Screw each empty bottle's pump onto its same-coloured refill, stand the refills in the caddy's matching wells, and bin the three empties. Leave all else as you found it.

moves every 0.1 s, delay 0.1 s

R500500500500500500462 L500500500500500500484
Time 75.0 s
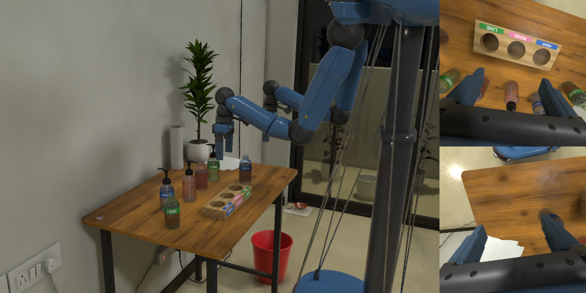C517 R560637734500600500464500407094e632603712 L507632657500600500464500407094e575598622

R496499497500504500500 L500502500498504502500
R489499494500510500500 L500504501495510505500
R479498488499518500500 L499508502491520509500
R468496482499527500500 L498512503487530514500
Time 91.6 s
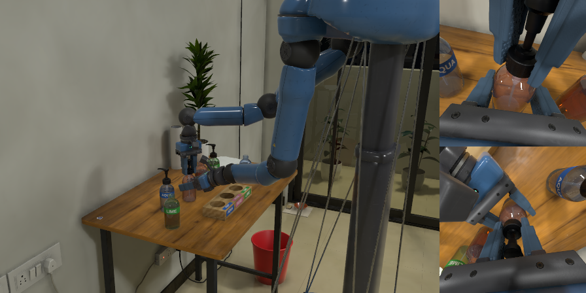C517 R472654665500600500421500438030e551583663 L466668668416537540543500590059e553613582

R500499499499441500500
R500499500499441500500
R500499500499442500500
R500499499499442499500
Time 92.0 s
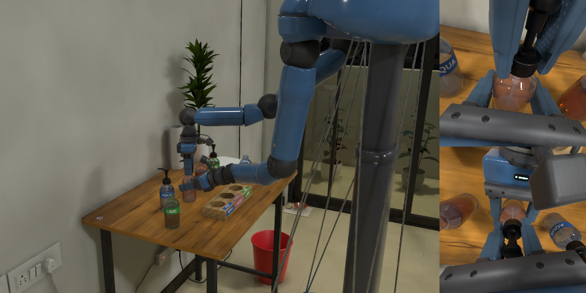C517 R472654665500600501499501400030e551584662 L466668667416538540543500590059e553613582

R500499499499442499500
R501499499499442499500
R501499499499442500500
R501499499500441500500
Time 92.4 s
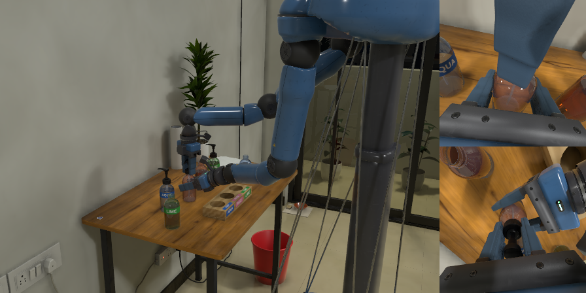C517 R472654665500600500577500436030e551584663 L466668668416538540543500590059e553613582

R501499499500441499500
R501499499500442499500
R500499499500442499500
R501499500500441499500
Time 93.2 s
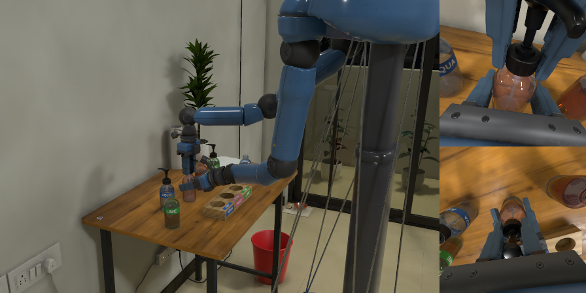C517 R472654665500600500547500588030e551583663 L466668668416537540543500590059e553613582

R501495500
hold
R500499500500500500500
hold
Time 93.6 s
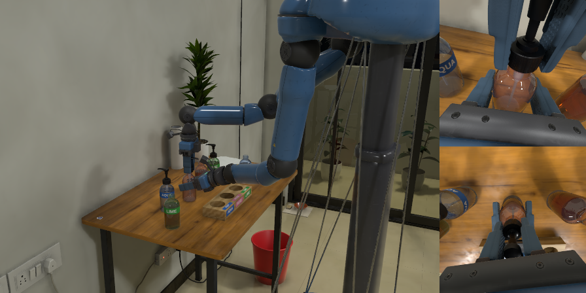C517 R472652665500600500529500596030e551584663 L466668668416537540543500590059e553613582

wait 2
R500498500 L500500500500500500519
R500494500
R501488500
R501482500
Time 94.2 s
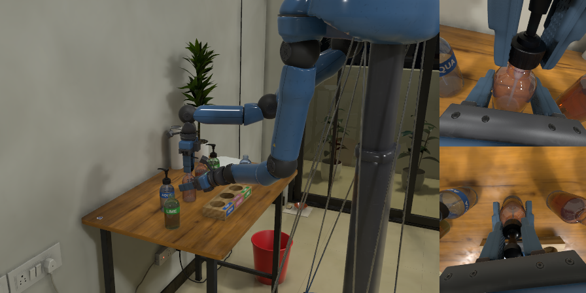C517 R472651665500600500529500596030e551584663 L466668668416537540543500590067e553613582

R500474500
R500468499 L501499500
R500466499 L505498498
R500466500 L510496495
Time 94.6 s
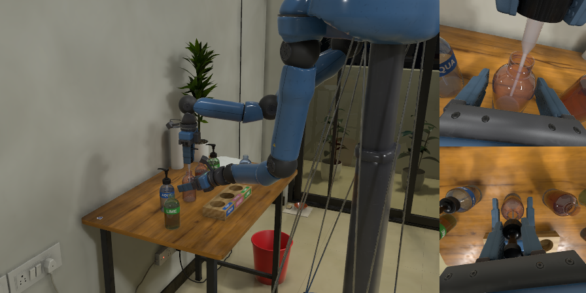C517 R472638665500600500529500596030e552584662 L466668668416537540543500590078e554613581

R500469500 L519491490
R500473500 L529487487
R499473502500500500500 L533487486500500501500
R498473506500501501500 L532488489501500502500
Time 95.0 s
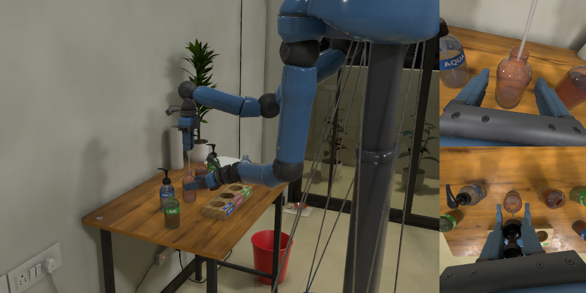C517 R472627665500600500529500596030e550583663 L474664664416537540543500590078e558614574

R498481515501503501500 L529493496502500503500
R500493522501504500500 L525498503502499504500
R502504519500504499500 L520500506502499504500
R503510512499503499500 L515501505502500504500
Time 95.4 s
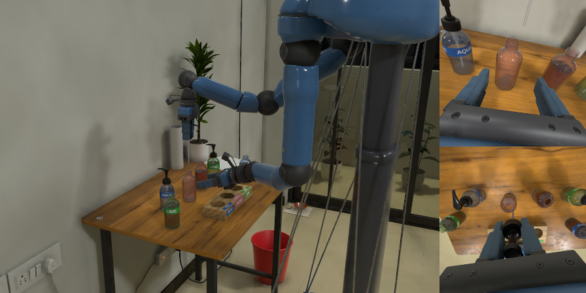C517 R471618670499600501533499594030e549581665 L488661661415533540542500591078e561614567

R503508505 L508501502
hold
hold
L500500500
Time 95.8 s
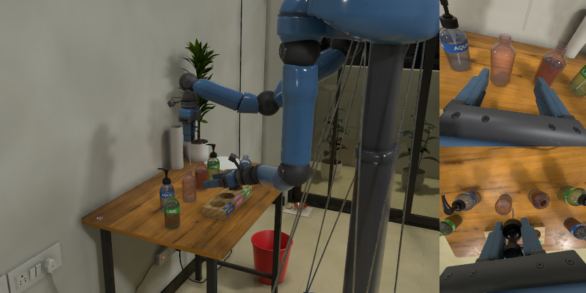C517 R472622674500600500535500594030e549582667 L492662663413529540542500591078e561614567

hold
hold
B500500495
B501499481
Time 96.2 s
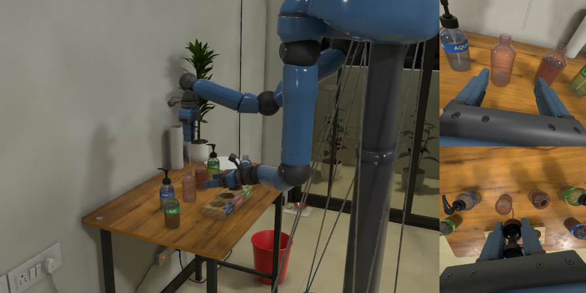C517 R472621674500600500535500594030e550582667 L492662663414529541543500591078e561614568

B502499464
B502499455
B502498458
B502498472
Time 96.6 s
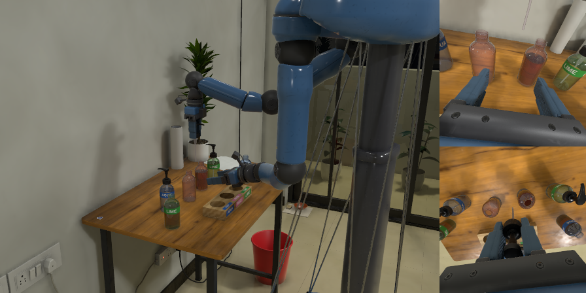C517 R480621689500600500545500589030e557582674 L498662676419529550552500585078e556614574

hold
hold
hold
hold
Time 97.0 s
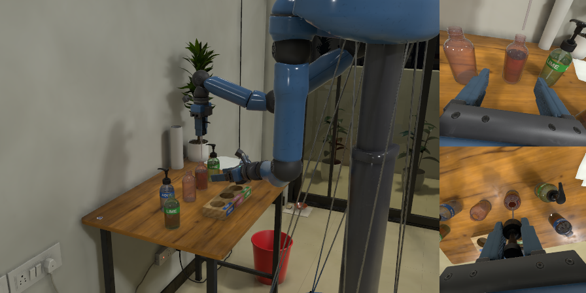C517 R483622694500600500548500588030e559582676 L501662680420529552555500584078e556614576

hold
hold
hold
hold
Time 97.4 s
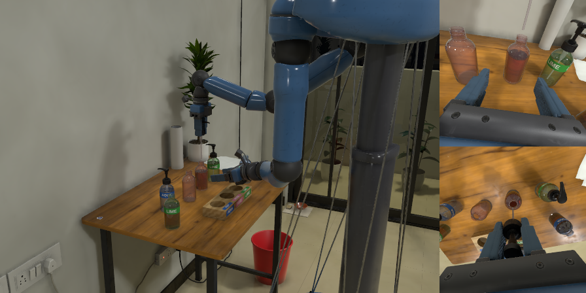C517 R483621693500600500548500588030e558582676 L501662680420529553555500584078e556614575

hold
L493498507
L485498515
R499501501 L477501520
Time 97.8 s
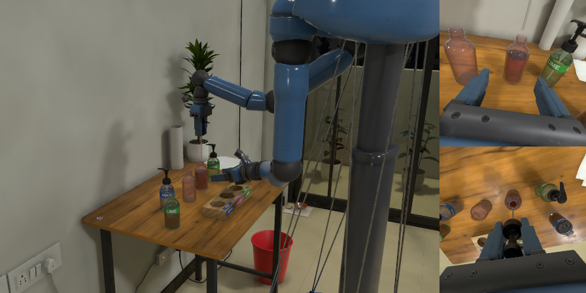C517 R483621693500600500548500588030e559582676 L498661682420529553555500584078e555614579

R499502502 L473505522
R498505502 L473507520
R498510501 L473509518
R500513500 L474509517
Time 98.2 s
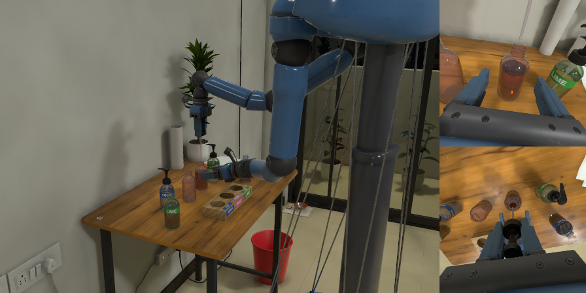C517 R482623694500600500548500588030e558581676 L487664691420529553555500584078e552613592

R501513500 L476508516
R500510500 L484506511
R500506500 L491504506
L496502503
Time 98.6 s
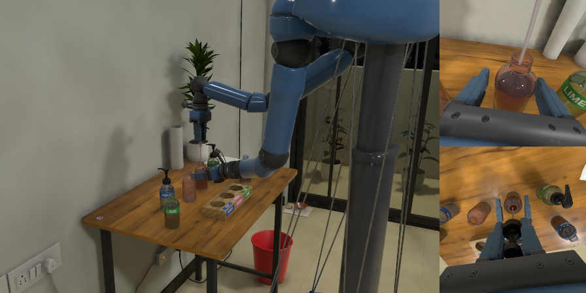C517 R482629694500600500548500588030e559582676 L478667697420529553555500584078e548611600

hold
hold
hold
R500505500 L501499499500500500460
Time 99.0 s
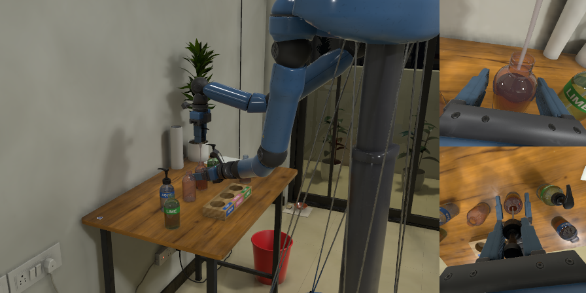C517 R482629694500600500548500588030e559582676 L477667698420529553555500584078e547611601

R500511500 L500500500500500500460
R501518499 L500500500500500500460
R501524499
R501526499 L500500499500500500460
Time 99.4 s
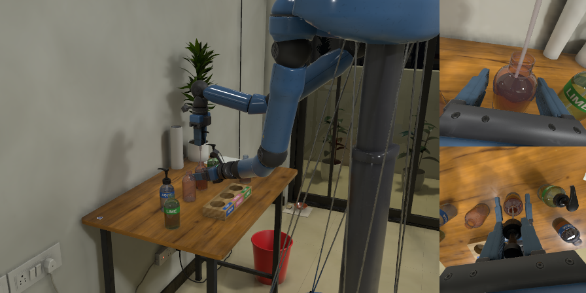C517 R482633694500600500548500588030e560583675 L477667698420529553555500584074e547611601

R500523500 L500500500500500500460
R500519500 L500500500500500500490
R500515500 L500500500500500500490
R500510500 L500500500500500500490
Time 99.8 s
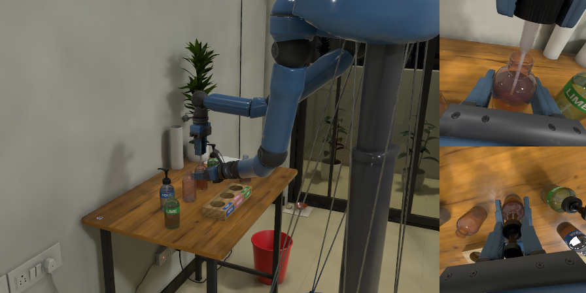C517 R482645694500600500548500588030e560583675 L477667698420529553555500584060e547611601

R500506500
hold
hold
hold
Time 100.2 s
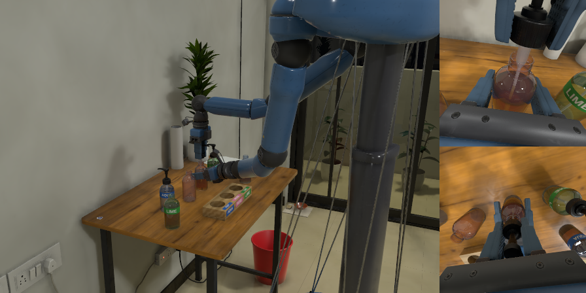C517 R482647694500600500548500588030e560583675 L477667698420529553555500584060e547611601

hold
hold
R501501499
hold
R501503500
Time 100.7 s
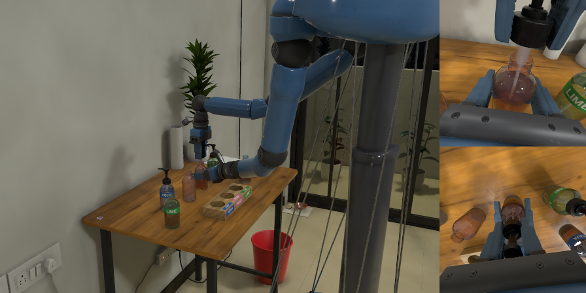C517 R483647693500600500548500588030e560584675 L477667698420529553555500584060e547611601

R501505500
R501506500
R500506499
R500507500
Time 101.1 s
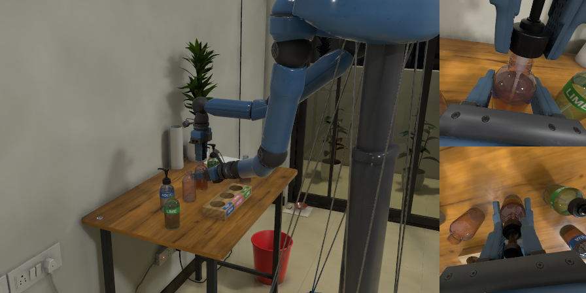C517 R483649693500600500548500588030e561584675 L477667698420529552555500584060e547611601

R500506500
R500505500
R500503500
hold
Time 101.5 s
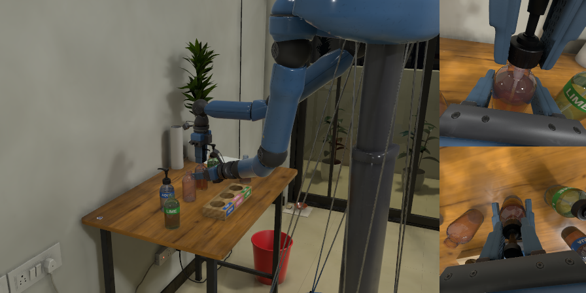C517 R483652693500600500548500588030e560584675 L477667698420529553555500584060e547611601

hold
hold
R500503500
R500506500500504500500
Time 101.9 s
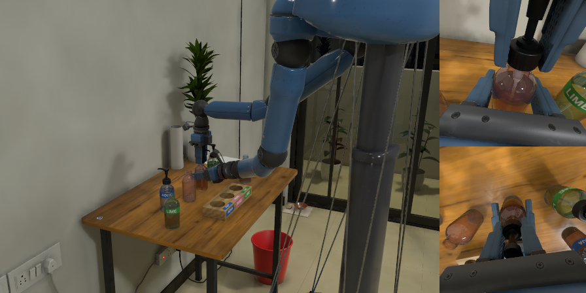C517 R483653693500600500548500588030e560584675 L477667698420529553555500584060e547611601

R500505500500525500500
R500502500500546500500
R501501500500556500500
R501501500500558500500
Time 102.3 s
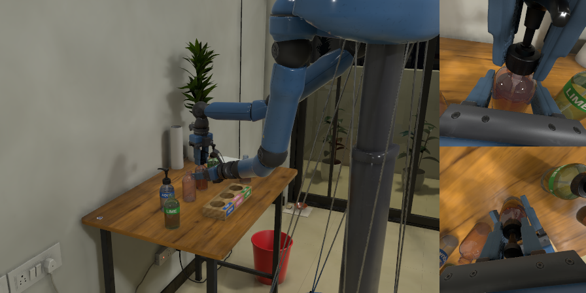C517 R483654694499600500589501546030e560583675 L477667697420530553555500583060e547611601

R500501500500558499500
R500501499500558499500
R501501499500558500500
R501501499500558500500
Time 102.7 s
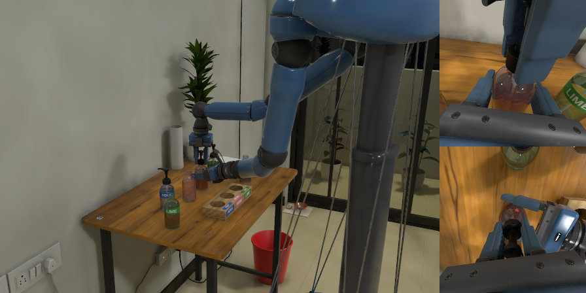C517 R483654694500600501596500471030e560583675 L477667697420530553555500583060e547611601

R500501500499558500500
R500501500499558500500
R500501499499558500500
R500501499500558500500
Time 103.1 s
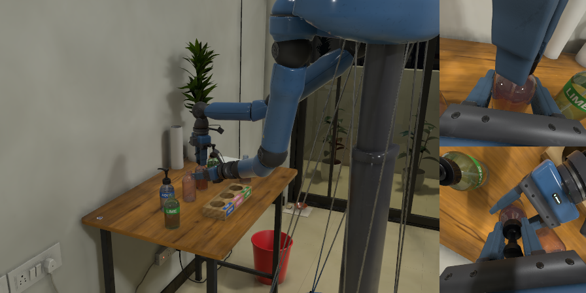C517 R483654694500600501539500408030e560583675 L477667698420530553555501583060e547611601

R500501499500558501500
R500501500499558501500
R500501500499558501500
R500501500500558501500
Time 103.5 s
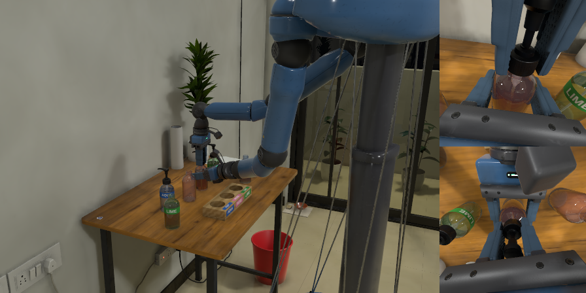C517 R483654693500600500453500412030e560583675 L477667697420529552555501583060e547611601

R500501500500558501500
R500501500500558501500
R500501500500558501500
R500501500500558501500
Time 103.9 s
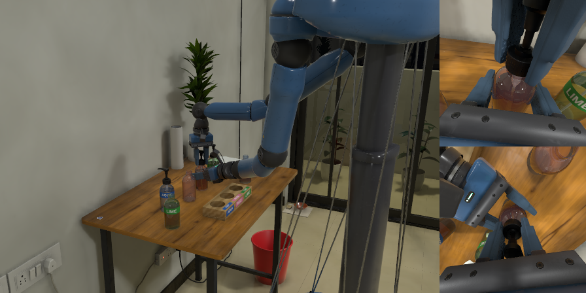C517 R483654693500600500402500480030e560583675 L477667697420529553555500583060e547611601

R500501500500558501500
R500501500500558500500
R500501500500558500500
R500501500501558500500
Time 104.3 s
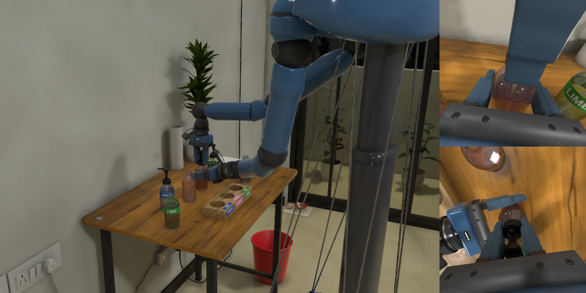C517 R483654693500600500422500563030e560583675 L477667697420529553555500583060e547611601

R500501500501558500500
R500501500501554500500
R501501500501534500500
R501501500500512500500
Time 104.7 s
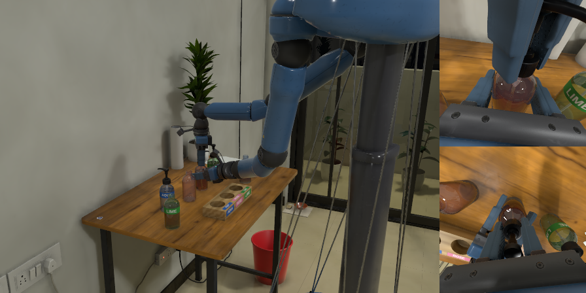C517 R483655693500600500492500600030e560583675 L477667697420530553555500583060e547611601

hold
hold
hold
hold
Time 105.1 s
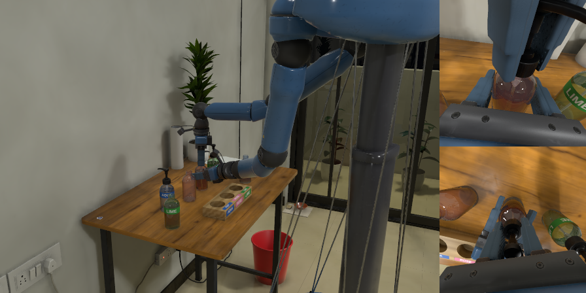C517 R483655693500600500496500600030e560583675 L477667697420529553555500583060e547611601

hold
hold
R500501500501500500510
R500501500501500500509
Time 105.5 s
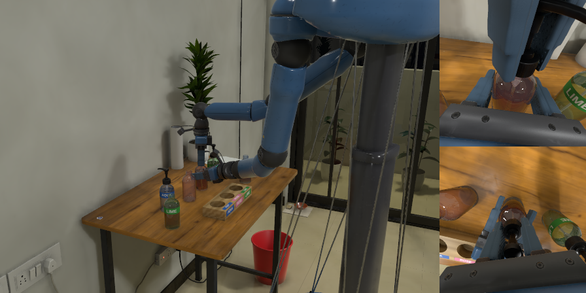C517 R483655693500600500497500600030e560583675 L477667697420529553555500583060e547611601

hold
hold
R500499500
hold
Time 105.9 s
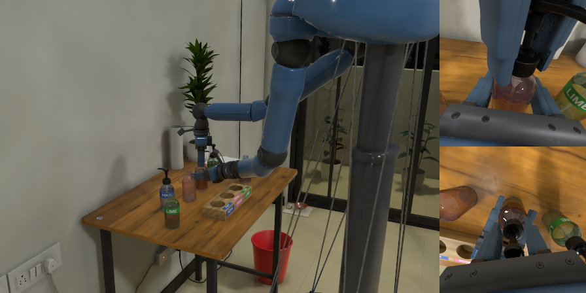C517 R483655693500600500497500600039e560583675 L477667698420530552555500584060e547611601

R500499500500489500500
R500500500500468500500
R500500500500453500500
R500500500500447499500
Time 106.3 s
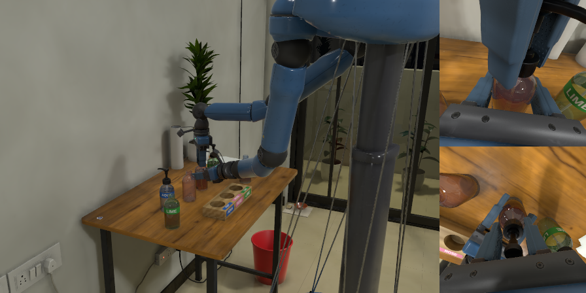C517 R483655693500600500456500590039e560583675 L477667698420530552555500584060e547611601

R500499500500446499500
R500499500500446500500
R500499500500446500500
R501500500500447500500
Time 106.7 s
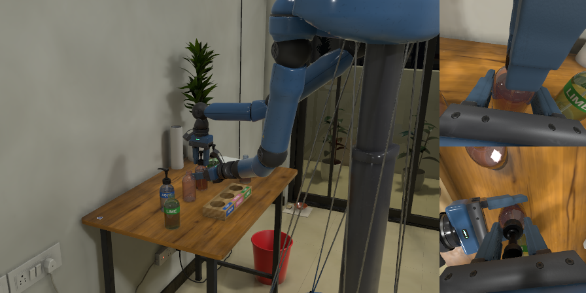C517 R483655693500600500404500529039e560583675 L477667698420530552555500584060e547611601

R500500500500447500500
R500500500500446500500
R500499500500446500500
R500499500500446499500
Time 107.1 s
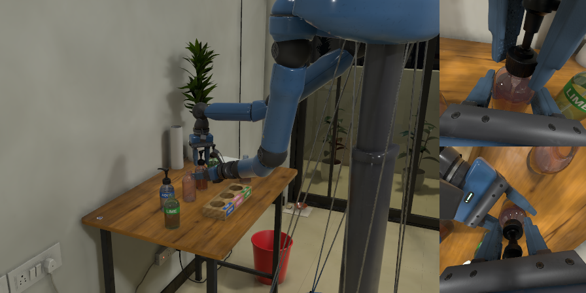C517 R483655693499600500409500459039e560583675 L477667698420530552555500584060e547611601

R500499500500446499500
R500500500500447500500
R501500499500447500500
R501500499500446500500
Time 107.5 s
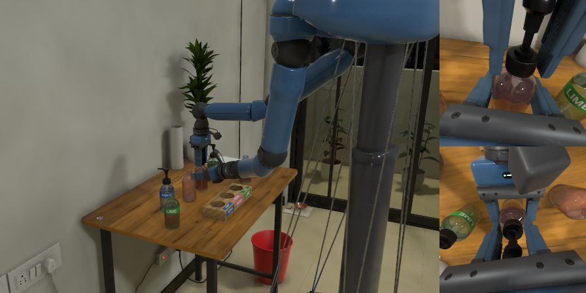C517 R483655694500600500467500406039e560583675 L477667698420530552555500584060e547611601

R500500500500446500500
R500500500500447500500
R500499500501447500500
R500499500501446500500
